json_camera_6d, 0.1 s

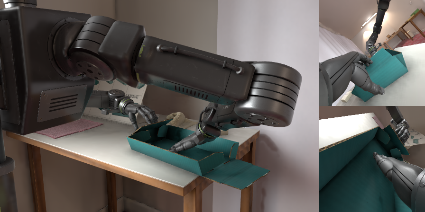R 98 178 889, 6 95 30, -67 -19 72, 25, tips 46 87 62, 23 121 81, 4 129 85, -15 122 82, -33 103 71. L -53 79 1024, 44 85 -28, -54 50 68, 72, tips 12 3 104, 18 -81 105, 4 -81 105, -11 -82 102, -23 -81 89. Base. Camera 1082, -1 -98 -20
{"right": {"position": [0.098, 0.178, 0.889], "rotation": [-0.737, 0.242, -0.631, -0.674, -0.185, 0.715], "gripper": 0.025, "thumb": [0.046, 0.087, 0.062], "index": [0.023, 0.121, 0.081], "middle": [0.004, 0.129, 0.085], "ring": [-0.015, 0.122, 0.082], "little": [-0.033, 0.103, 0.071]}, "left": {"position": [-0.053, 0.079, 1.024], "rotation": [-0.715, 0.151, -0.682, -0.540, 0.500, 0.677], "gripper": 0.072, "thumb": [0.012, 0.003, 0.104], "index": [0.018, -0.081, 0.105], "middle": [0.004, -0.081, 0.105], "ring": [-0.011, -0.082, 0.102], "little": [-0.023, -0.081, 0.089]}, "base": [0.000, 0.000, 0.000]}

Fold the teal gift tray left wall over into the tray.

{"right": {"position": [0.099, 0.186, 0.888], "rotation": [-0.733, 0.234, -0.639, -0.675, -0.137, 0.725], "gripper": 0.010, "thumb": [0.047, 0.087, 0.062], "index": [0.022, 0.120, 0.082], "middle": [0.006, 0.106, 0.103], "ring": [-0.015, 0.122, 0.082], "little": [-0.033, 0.103, 0.071]}, "left": {"position": [-0.050, 0.080, 1.024], "rotation": [-0.716, 0.148, -0.683, -0.539, 0.505, 0.674], "gripper": 0.073, "thumb": [0.012, 0.004, 0.104], "index": [0.018, -0.082, 0.105], "middle": [0.004, -0.082, 0.105], "ring": [-0.011, -0.084, 0.102], "little": [-0.023, -0.083, 0.089]}, "base": [0.000, 0.000, 0.000]}
